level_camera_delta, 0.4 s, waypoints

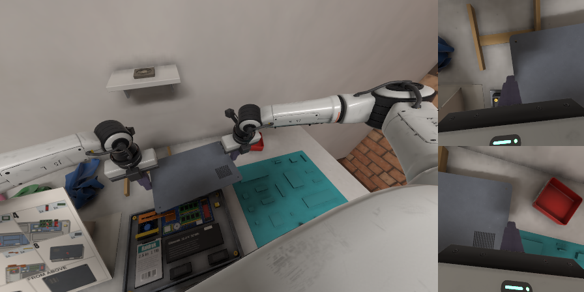R 60 500 402, -9 96 25, 92 -2 39, 0. L -256 497 268, -6 100 6, 92 3 40, 0. Base. Head -24 47. Camera 1369, 0 73 68, 100 0 0

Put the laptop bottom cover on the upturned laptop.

R531495434498503501500 L547494436500504496500 B500500500
